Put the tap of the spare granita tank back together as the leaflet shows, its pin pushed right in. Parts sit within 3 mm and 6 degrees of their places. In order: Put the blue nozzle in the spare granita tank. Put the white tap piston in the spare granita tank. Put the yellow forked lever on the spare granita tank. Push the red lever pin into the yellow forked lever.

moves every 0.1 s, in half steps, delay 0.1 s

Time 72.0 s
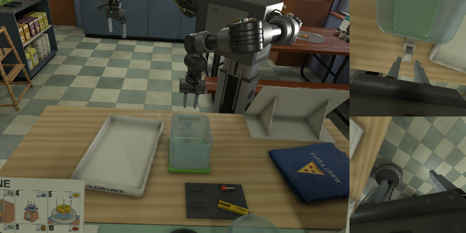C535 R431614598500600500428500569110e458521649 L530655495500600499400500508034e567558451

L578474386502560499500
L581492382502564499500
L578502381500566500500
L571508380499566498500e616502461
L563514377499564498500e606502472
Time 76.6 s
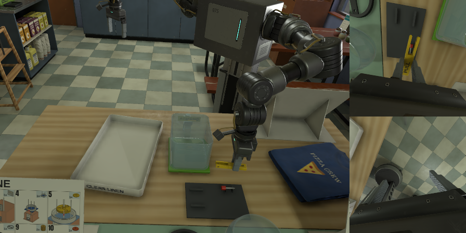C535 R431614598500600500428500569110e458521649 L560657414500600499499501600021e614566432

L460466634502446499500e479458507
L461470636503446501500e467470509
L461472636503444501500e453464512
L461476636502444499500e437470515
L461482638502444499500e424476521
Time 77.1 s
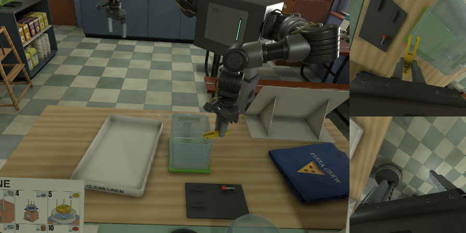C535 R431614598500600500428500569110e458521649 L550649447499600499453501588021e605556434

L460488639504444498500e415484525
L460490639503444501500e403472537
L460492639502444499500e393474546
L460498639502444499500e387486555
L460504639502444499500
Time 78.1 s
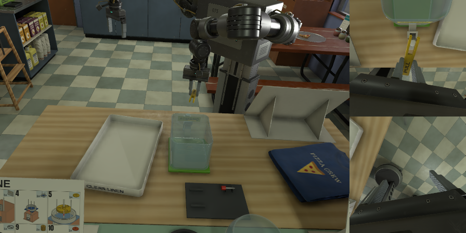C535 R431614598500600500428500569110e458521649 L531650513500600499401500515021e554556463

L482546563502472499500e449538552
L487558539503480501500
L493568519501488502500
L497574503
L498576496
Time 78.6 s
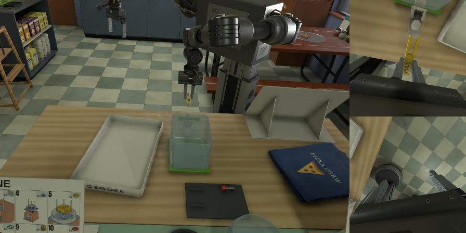C535 R431614598500600500428500569110e458521649 L528665522500600500400500500021e546569471

L500566496
L502550495
L501526497
L501510497
hold
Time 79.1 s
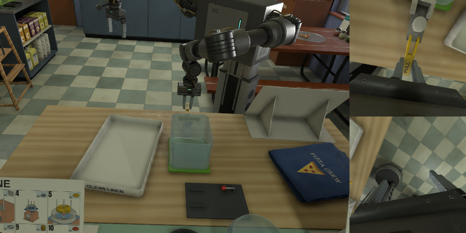C535 R431614598500600500428500569110e458521649 L528676521500600500400500500021e545578471

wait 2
L499500498
L498502496
L499504492
L500506489
L500504489
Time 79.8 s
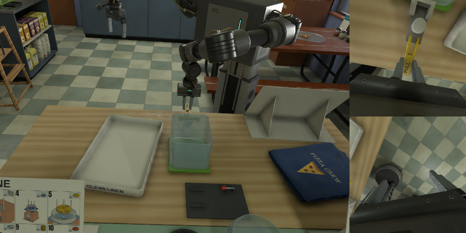C535 R431614598500600500428500569110e458521649 L527677520500600500400500500021e546578470

L500502489
L500500489
L501498487
L501498487
L501500488
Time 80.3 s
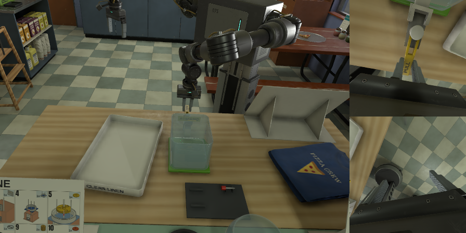C535 R431614598500600500428500569110e458521649 L527677517500600500400500500021e548578468

L501500488
L501500488
L499500487
L499500487
L501498488
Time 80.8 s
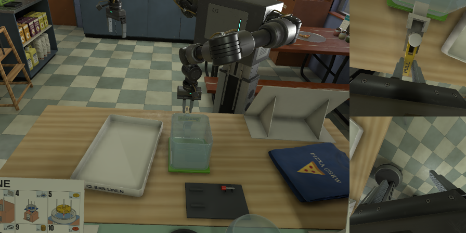C535 R431614598500600500428500569110e458521649 L527677514500600500400500500021e549578466

L501498488
L501500488
L501500488
L501500488
L499500487
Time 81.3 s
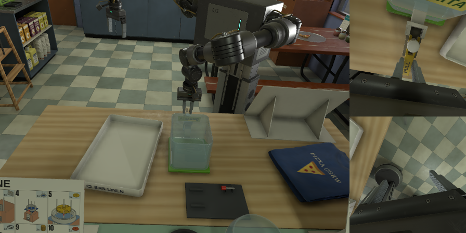C535 R431614598500600500428500569110e458521649 L527677511500600500400500500021e551578464

L499500487e506492493
L501500488
L501500488
L501500488
L500500489
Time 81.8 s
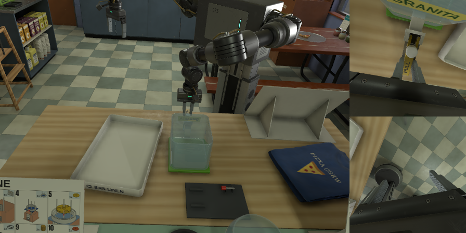C535 R431614598500600500428500569110e458521649 L527677508500600500400500500021e553577462

hold
L500500500500500500500
hold
hold
hold
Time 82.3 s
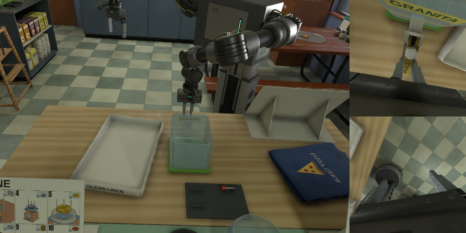C535 R431614598500600500428500569110e458521649 L527677508500600500400500500021e553577462

hold
hold
L500500500500500500513
hold
hold
hold
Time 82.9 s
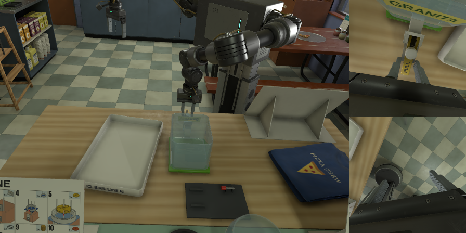C535 R431614598500600500428500569110e458521649 L527677508500600500400500500034e553577462

L502498499
L502480499
L500454500
L502422495500496500500
L508400488499492498500
L528400459499480498500
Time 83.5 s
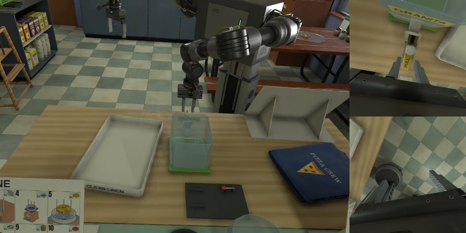C535 R431614598500600500428500569110e458521649 L528666507500600500400500498034e555566460

L549418429500464500500e579428442
L568444402502450499500
L573466390502444499500
L574482381500442500500
L569490381499440498500
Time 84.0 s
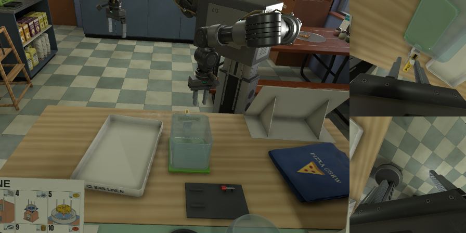C535 R431614598500600500428500569110e458521649 L541650486500600500407500462034e581555443

L560498376499438498500e621498452
L552506376499440498500
L542514369500440500500
L532520367500440500500
L521528366499440498500
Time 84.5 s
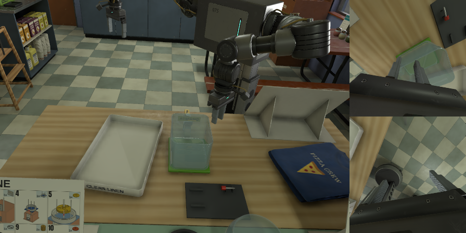C535 R431614598500600500428500569110e458521649 L555651454500600501440501420034e608558434

L511534368497442499500
L504538373497446499500e511524495
L503544380498448501500
L500546397498456501500
L499550419498466501500
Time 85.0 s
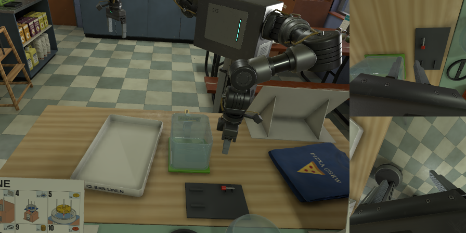C535 R431614598500600500428500569110e458521649 L557660423501600501484501401034e611566432

L497554440497476499500
L496562458497482499500
L496568477498490501500
L497572493
L497566499
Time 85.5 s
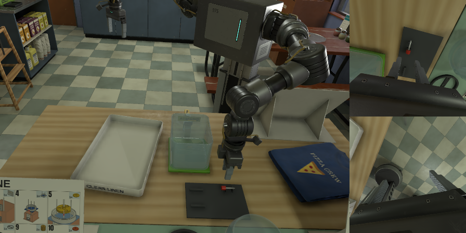C535 R431614598500600500428500569110e458521649 L558675410501600501502501400034e605577433

L498554501
L498532501
hold
hold
hold
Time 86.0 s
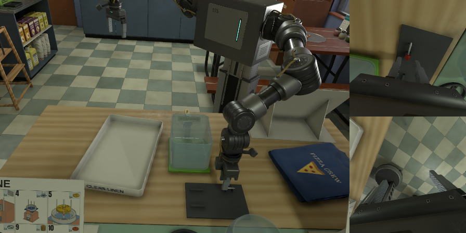C535 R431614598500600500428500569110e458521649 L557685410501600500501500400034e604582433

hold
L500516500e492506501
L500532500e489514505
L501538502
L501532502498502501500
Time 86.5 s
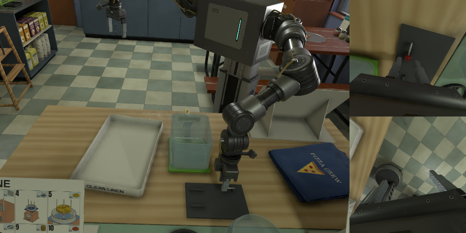C535 R431614598500600500428500569110e458521649 L557689411501600500501500400034e602585434

L501520502
hold
hold
L499498498500500500474
hold
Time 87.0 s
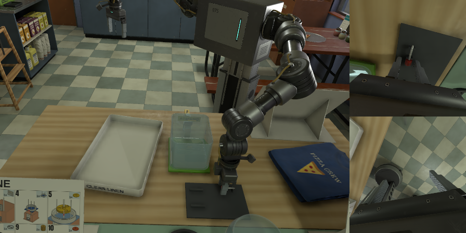C535 R431614598500600500428500569110e458521649 L557692411500600500500500400034e602587434

hold
hold
hold
hold
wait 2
L501476502
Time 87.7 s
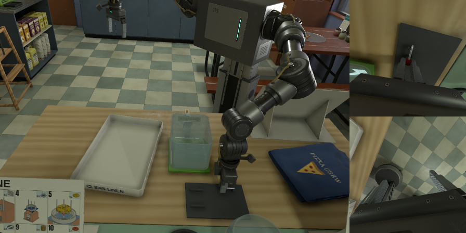C535 R431614598500600500428500569110e458521649 L557692411500600500500500400014e602587434

L501446502
L500414500
L498396505
L486384522500500500500e519424494
L473384543e509420500
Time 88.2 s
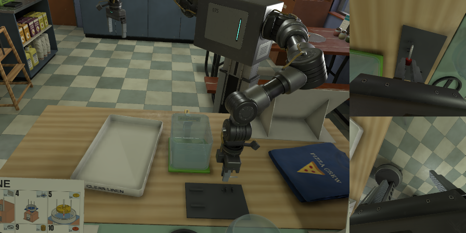C535 R431614598500600500428500569110e458521649 L556671412499600499501499400014e607573432

L460396566497500499500
L450412584496500500500
L439428598496500500500e458448514
L437442603496500500500e442442522
L433450609496500500500e429448528
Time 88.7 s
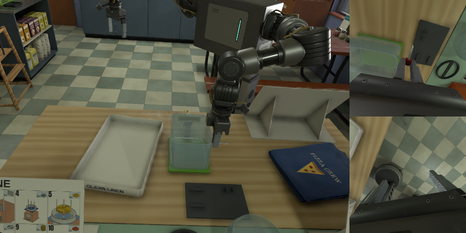C535 R431614598500600500428500569110e458521649 L543650433499600495501495400014e600558435

L434456611496500500500e420450536
L432462612496500500500e412452544
L432468612494500501500e407462551
L430478613494500501500e405474556
L431484614494500501500e399468572
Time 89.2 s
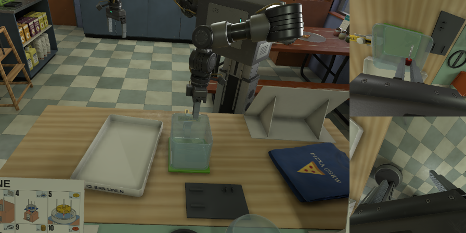C535 R431614598500600500428500569110e458521649 L526641461499599489501489401014e578547447

L431494614494500501500e398472581
L432504612494500501500e405488580
L441520599496500502500e413512574
L453534580496500502500
L468550560
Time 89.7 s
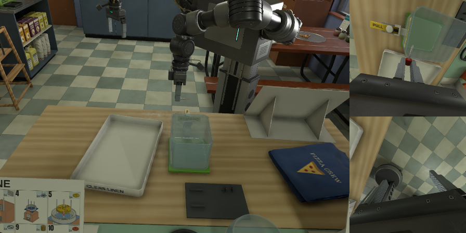C535 R431614598500600500428500569110e458521649 L510644487499599484501484401014e555546466

L479558540498502501500
L491566524498502501500
L497570512
L502574505
L504574500
